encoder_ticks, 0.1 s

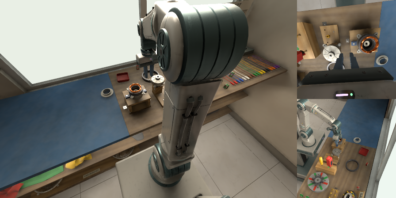R joints 7 3 -5 107 0 70 -12, 450 -85 188, -1 -1 -100, 0 100 -1, 20. Torso joints 369. Camera -7 119 576, 59 -26 -76, -41 -91 0
2127,2085,1988,3263,2044,2847,1912,20,369

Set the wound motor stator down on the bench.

2083,2054,2025,3298,2043,2843,1994,60,369
